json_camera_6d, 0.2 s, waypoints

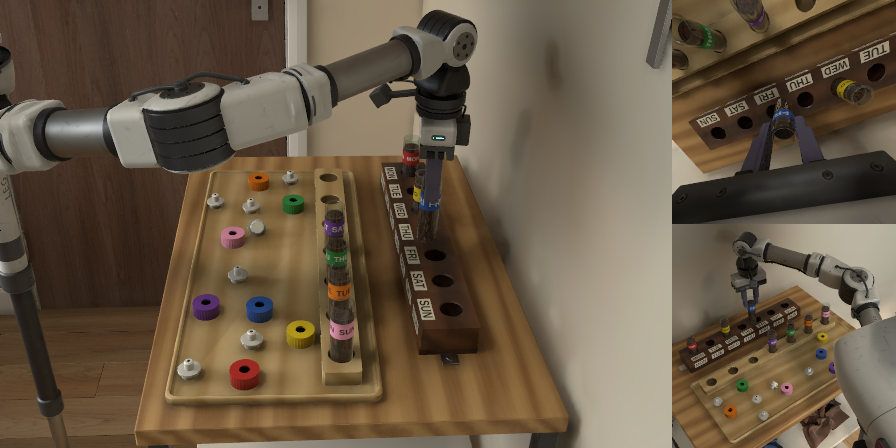R 141 -54 1136, -2 85 53, 10 -52 85, 29. Base. Camera 696, 2 -85 -53
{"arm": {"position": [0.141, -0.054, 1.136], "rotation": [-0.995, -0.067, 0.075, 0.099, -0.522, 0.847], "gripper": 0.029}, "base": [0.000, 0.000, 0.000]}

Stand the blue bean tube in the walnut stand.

{"arm": {"position": [0.151, -0.041, 1.118], "rotation": [-0.995, -0.065, 0.076, 0.099, -0.519, 0.849], "gripper": 0.023}, "base": [0.000, 0.000, 0.000]}
